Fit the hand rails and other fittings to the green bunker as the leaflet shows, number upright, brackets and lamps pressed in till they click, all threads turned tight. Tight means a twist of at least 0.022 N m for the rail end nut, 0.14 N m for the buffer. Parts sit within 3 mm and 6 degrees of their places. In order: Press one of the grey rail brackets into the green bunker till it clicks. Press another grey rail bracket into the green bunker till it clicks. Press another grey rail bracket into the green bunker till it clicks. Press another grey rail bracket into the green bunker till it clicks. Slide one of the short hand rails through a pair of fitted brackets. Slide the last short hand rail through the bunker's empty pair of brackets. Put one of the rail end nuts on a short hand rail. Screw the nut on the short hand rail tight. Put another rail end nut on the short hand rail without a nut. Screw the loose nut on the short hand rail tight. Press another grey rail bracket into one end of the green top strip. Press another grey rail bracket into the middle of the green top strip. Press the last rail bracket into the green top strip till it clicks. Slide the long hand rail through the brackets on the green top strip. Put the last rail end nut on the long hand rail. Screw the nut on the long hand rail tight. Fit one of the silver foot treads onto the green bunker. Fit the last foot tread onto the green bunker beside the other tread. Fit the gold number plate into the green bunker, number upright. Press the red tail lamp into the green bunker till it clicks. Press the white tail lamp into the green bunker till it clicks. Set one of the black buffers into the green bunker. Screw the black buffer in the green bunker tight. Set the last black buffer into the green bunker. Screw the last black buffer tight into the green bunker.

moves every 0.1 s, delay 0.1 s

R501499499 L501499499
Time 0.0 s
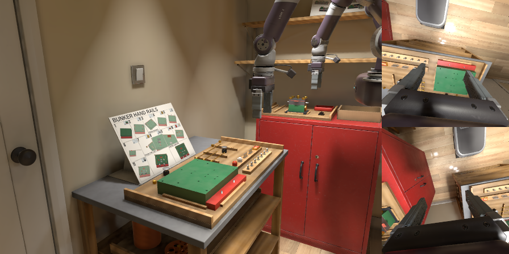C514 R664542610500600501445501417094e679430569 L563549484500600500444500417094e597433468

B501502500
B503508500
B505516500
B507524501
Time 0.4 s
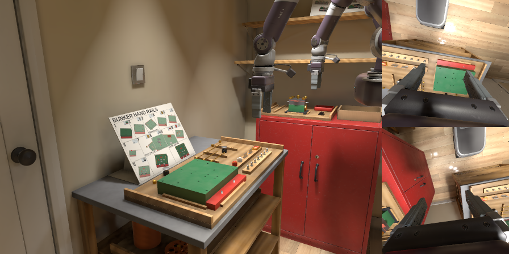C514 R663542610500600500445500417094e678430568 L562549484500600500444500417094e596433467

B510532501
B513539501
B514545501
B516550501
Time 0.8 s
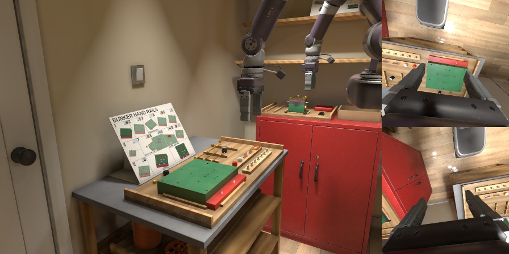C514 R650542599500600501445500416094e667430560 L549549472500600500444500417094e585433458

B518555501
B519560501
L499500498 B520563501
B521566501
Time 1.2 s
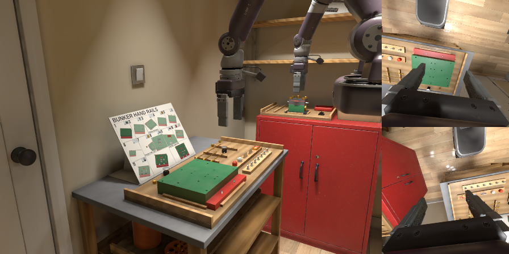C514 R629542583500600500445500416094e647430544 L529549456500600500445500417094e566433442

B521567502
B521567502
B521567501
B521565501
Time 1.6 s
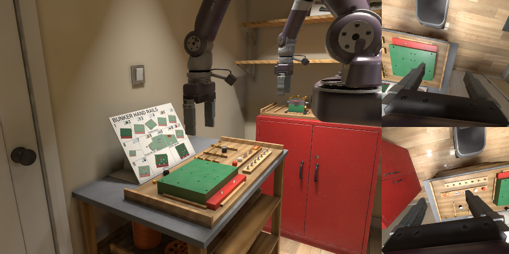C514 R605542563500600501446501416094e623430525 L505549436500600500445500416094e542433422

B520562501
B519559501
B517555501
B516550501
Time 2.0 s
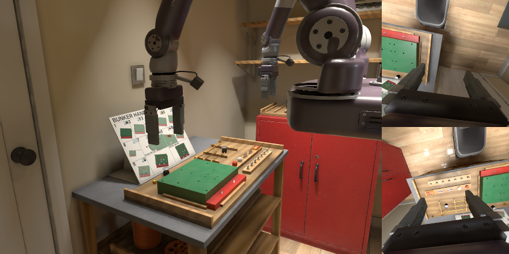C514 R585542547500600501446501416094e601430507 L485549420500600500445500416094e520433404

B514544501
B512537501
R502500501 B509530501
B507522501
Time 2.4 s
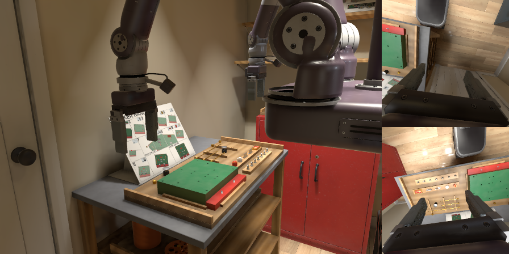C514 R569542534500600501446501416094e585430494 L469550406501600500445500416094e504433391

B505514500
B502507500
hold
hold
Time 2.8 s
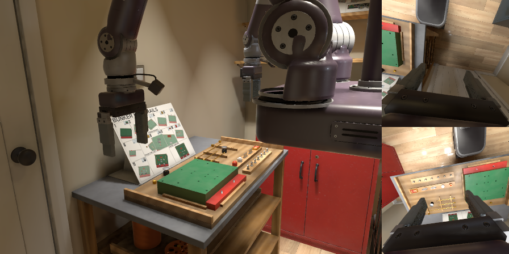C514 R563542529500600501446501416094e579430489 L464550401501600500446500416094e499433386

hold
hold
hold
hold
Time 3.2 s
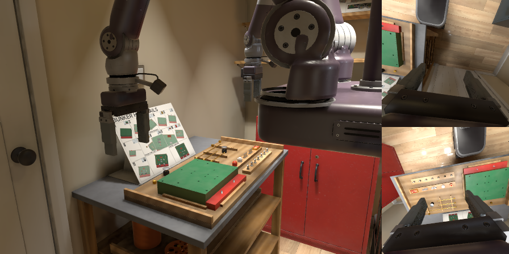C514 R563542530500600501446500416094e579430489 L464549402500600500446500416094e499433386

hold
hold
hold
R501502499 L501502499
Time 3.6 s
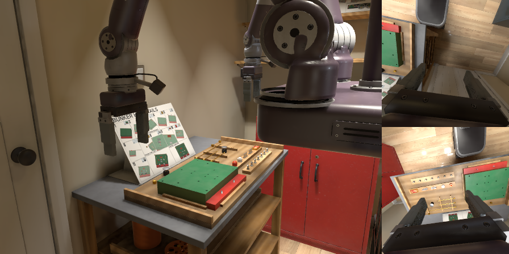C514 R563542530500600501446500416094e579430489 L464549402500600500446500416094e499433386

R500507499e500508500 L500507499e500508500
R500513499e500515499 L500513499e500515500
R500518499e500520500 L500519499e500520500
R501523499e499522502 L501523499e498523501
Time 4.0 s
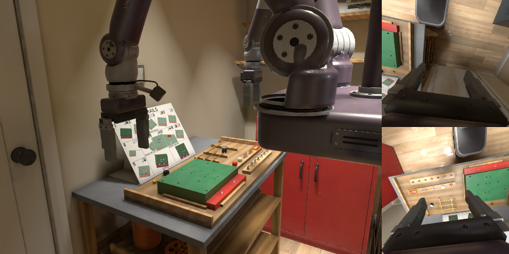C514 R563546530500600501446500416094e579434489 L464554402500600500446500416094e498437386

R501525499e499524503 L501525499e497524501
R501522499e499522501 L501522499e499522501
R501519499e500520500 L501520499e500521500
R501519498e500520500 L501519499e500521500
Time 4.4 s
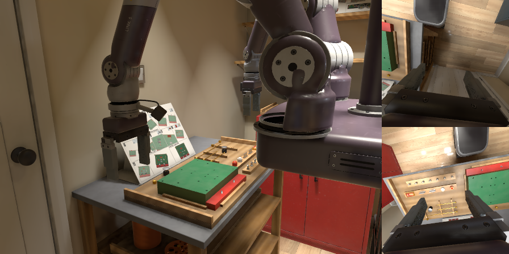C514 R563557530500600501446500416094e579443490 L464564402500600500446500416094e498447386

R501520498e500521500 L501519499e500521500
R500520499e500521500 L500520499e500521500
R500519500e500521500 L500520499e500521500
R500520499e500521500 L501521499e499521500
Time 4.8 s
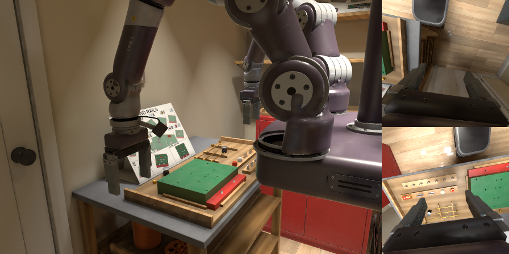C514 R563566530500600501446500416094e579452490 L464574402500600500446500416094e498456386

R501520499e500521500 L501520499e500521500
R501520499e500521500 L501520499e500521500
R501520499e500521500 L501520499e500521500
R501520499e500521500 L500520499e500521500
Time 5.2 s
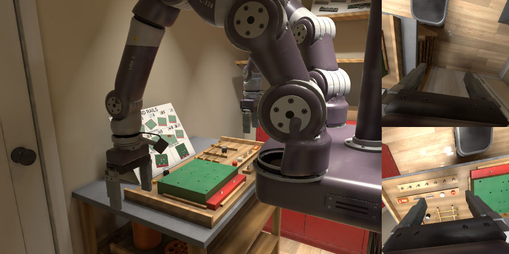C514 R563574530500600501446500416094e579461490 L464582402500600500446500416094e498465386

R500517499e500520499 L500517499e501520499
R500512499e501516496 L501512499e503515499
R501505499 L501505499e502508499
hold
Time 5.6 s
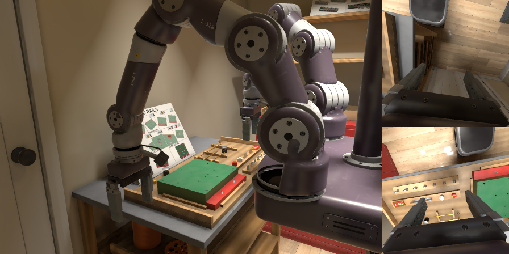C514 R563582530500600501446500416094e579470489 L464589402500600500446500416094e498473386

hold
hold
hold
R504502504500505500460 L503498496500499500460
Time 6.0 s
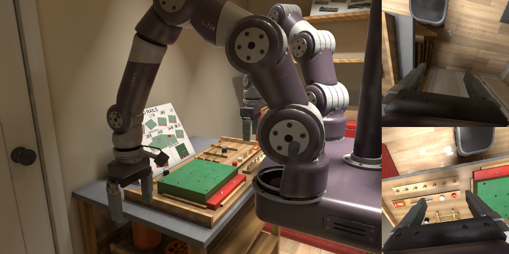C514 R563582530500600501446500416094e579470489 L464589402500600500446500416094e499473386

R509505510500512500460 L507495490500498500460
R516511520500522500460 L513490482500497500460
R522515529500530500466 L517486476500495500460
R526518534501535500500 L519485474500494500468
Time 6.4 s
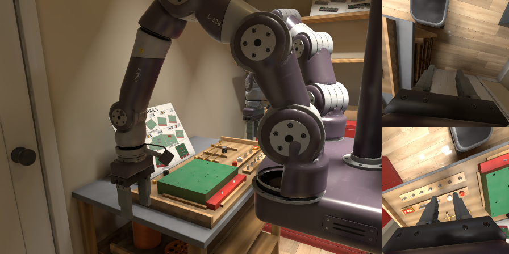C514 R567584535500600500432500427036e580473493 L467587398500600500448500415052e501471383

R527519536501538500500 L518487475500495500500
R527519536501539499500 L513490481499496500500
R527519537501539499500 L508494488
R527519537501538500500 L503497494
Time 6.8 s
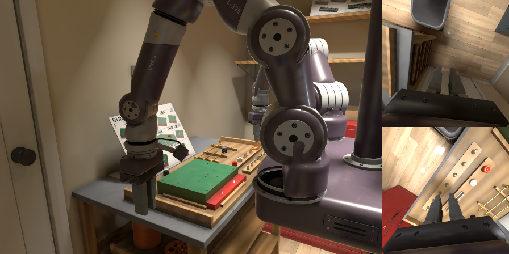C514 R579594552500600500402500480020e585483505 L475581388500600500455500411020e509465377

R527518537501538500500 L501499498500500499500
R527518535501538499500
R525518533501535499500
R519515524501526500500
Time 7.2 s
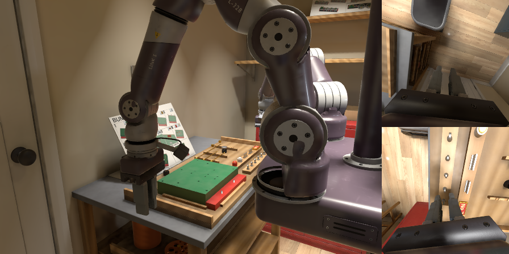C514 R590602569500600499407500536020e592497516 L475581387501600500455500411020e510464376

R511511514501516500500
R505506506501508499500
R501503502
R500501499501500500500 L500500498
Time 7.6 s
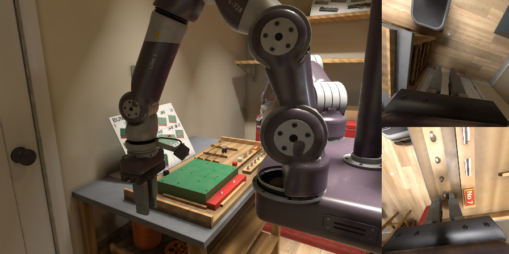C514 R594607574500600499416501555020e595507520 L475581387501600500455500411020e510464376

hold
hold
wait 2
R500498499
R500497498 L500499497
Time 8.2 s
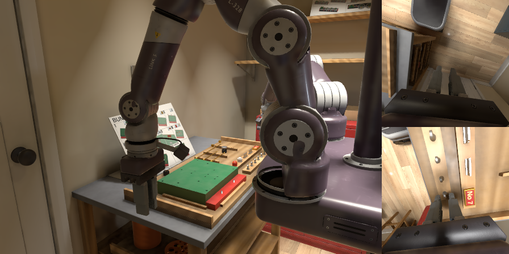C514 R594607574500600500416500555020e595507520 L475581387501600500455500411020e510464376

hold
hold
hold
hold
hold
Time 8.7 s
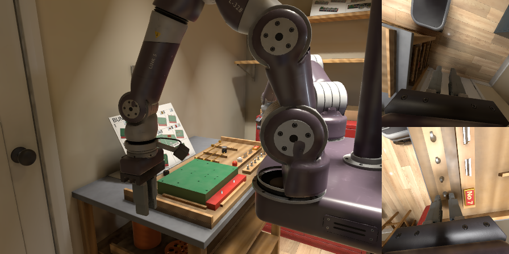C514 R594607574500600500416500555020e595506520 L475581387501600500455500411020e510464376

hold
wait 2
R502502500
R503506501501500500500
R502509501
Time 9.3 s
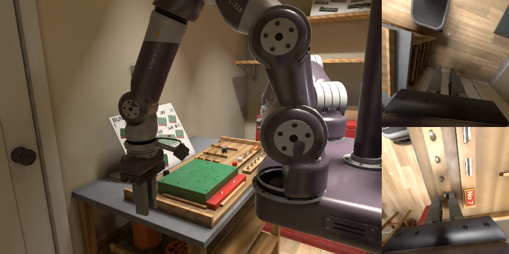C514 R594608575500600500416500555020e595507520 L475581387501600500455500411020e510464376

R501510499
R501507499
R501503499500500500480
hold
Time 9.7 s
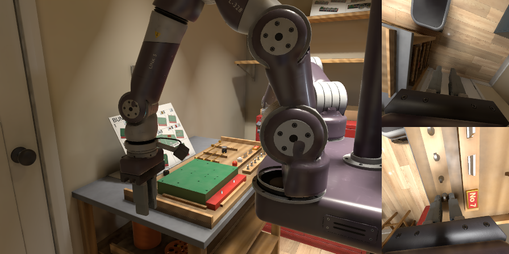C514 R595612575500600501416500555020e595510521 L475581387501600500455500411020e510464376

hold
hold
R500498499
R500495499
R500491499
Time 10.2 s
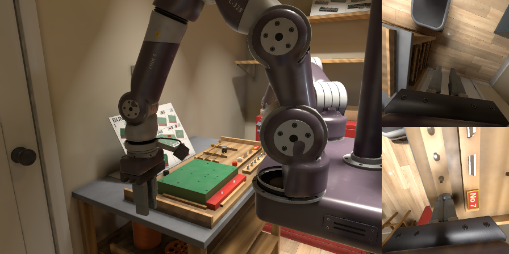C514 R595612575500600500416500555005e595511521 L475581387501600500455500411020e510464376

R500484498
R498478496500499500500
R490478486500497500500
R480482474500495500500
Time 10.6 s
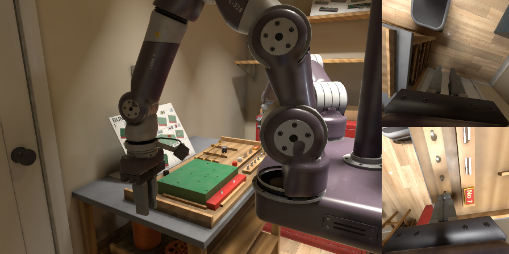C514 R594605574500600501416500554005e595506520 L475581387501600500455500411020e510464376

R471488463500493500500
R466493456500491500500
R465495453499491500500
R465496453499491501500
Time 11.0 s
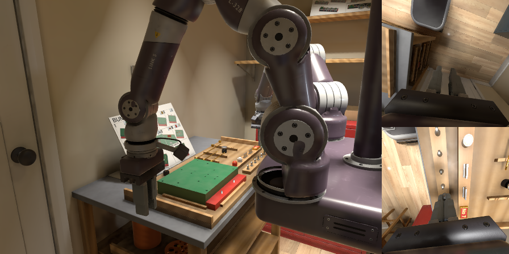C514 R581601558501600502410500544005e588493512 L475581387501600500455500411020e510464376

R464496453499491501500
R464496453499491500500
R464496453499491500500
R464497453499491501500
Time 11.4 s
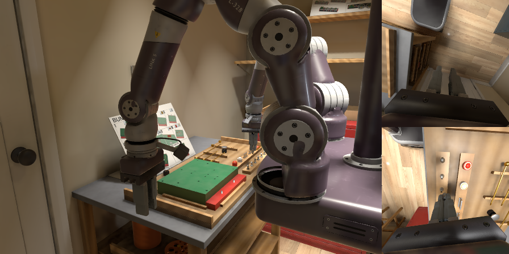C514 R566599538501600502405500532005e579484503 L475581387501600500455500411020e510464376

R464497453499491501500
R464496454499490501500
R464498454499490500500
R465499455499491500500
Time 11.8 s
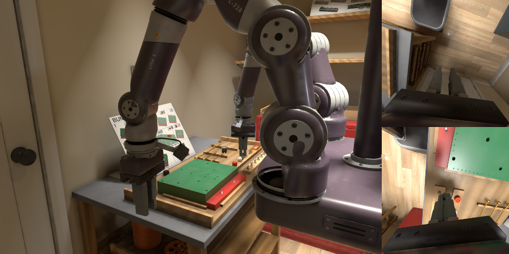C514 R551598518500600501402500518005e569479492 L475581387501600500455500411020e510464376

R472500462499493501500
R480501473499495501500
R489501486
hold
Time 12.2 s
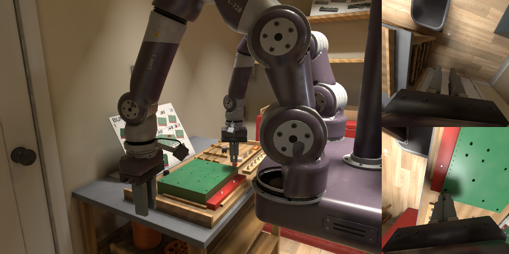C514 R541598504500600501400500509005e561478483 L475581386501600500455500411020e510464376

hold
hold
hold
hold
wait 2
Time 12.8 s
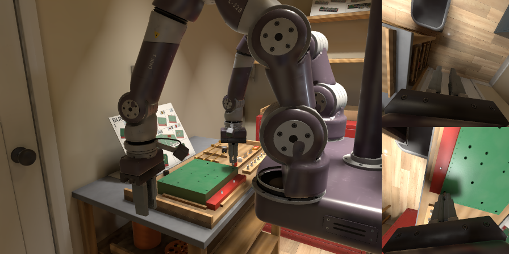C514 R540599503500600500400500509005e560478483 L475581386501600500455500411020e510464376

R501500500
hold
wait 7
R501501499
R501504499
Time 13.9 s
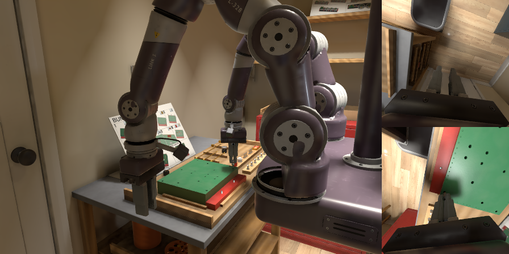C514 R540599503500600500400500509005e560478483 L475581386501600500455500411020e510464376

R501505499500503501500
R502505499500507501500
R502504499500512500500
R502503499500516500500
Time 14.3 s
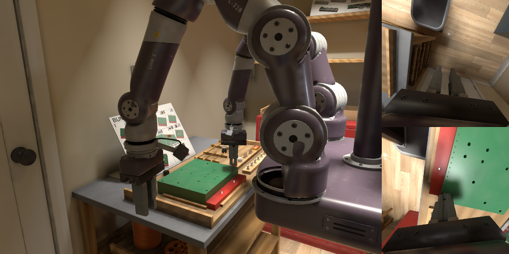C514 R540601503499600500401499516005e559479484 L475581386501600500455500411020e510464376

R502503499500519500500
R502504499500519500500
R501502499500519500500
R502500499500518500500
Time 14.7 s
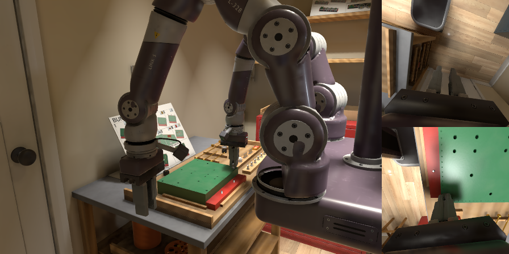C514 R541602503499600500408499539005e559480484 L475581387501600500455500411020e510464376

R501499499500511500500
hold
hold
R501501499
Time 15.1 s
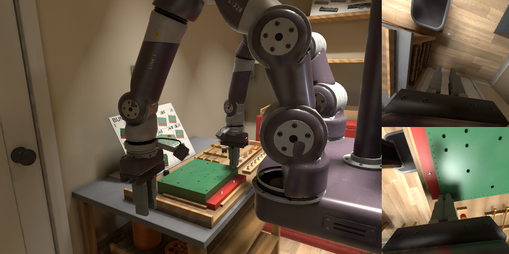C514 R541603503500600500416499554005e559480484 L475581386501600500455500411020e510464376

R501505499
R501509499
R501513499
R501513499
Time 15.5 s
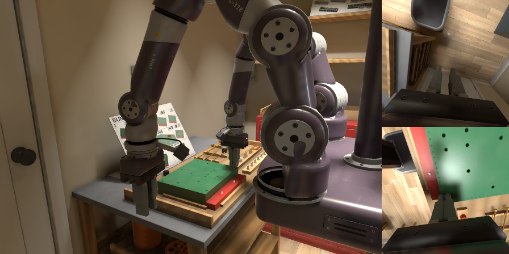C514 R541603503499600500416499554005e558481485 L475581386501600500455500411020e509464376

R501511499
R501506499
R501501499
R501499499
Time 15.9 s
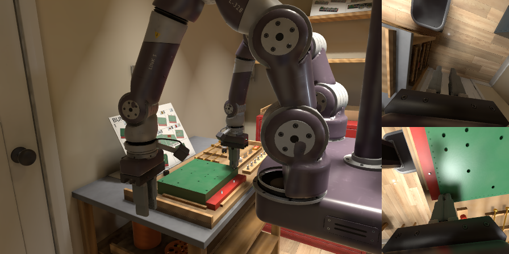C514 R541603503499600501416499554005e558481485 L475581386501600500455500411020e509464376

R501497499
hold
hold
R501497499500500500515
hold
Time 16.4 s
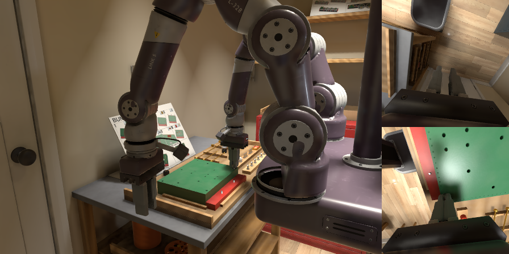C514 R541603503499600500416499554005e559481485 L475581387501600500455500411020e510464376

hold
hold
R500497500
R500491500
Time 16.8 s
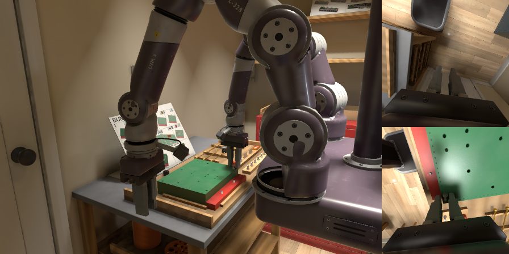C514 R541603503499600500416499554020e559481484 L475581386501600500455500411020e510464376

R507487506
R517488519
R526493530
R531499538
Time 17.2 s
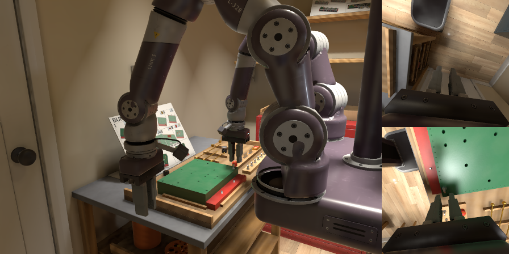C514 R544598507499600500416499554020e563478485 L475581386501600500455500411020e510464376

R533504541
R534505541
R534505541
R534505541
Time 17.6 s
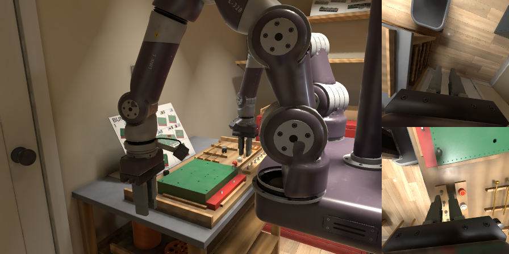C514 R557599524499600500416499554020e572480495 L475581387501600500455500411020e510464376

R534505541
R534505541
R534505541
R534505541
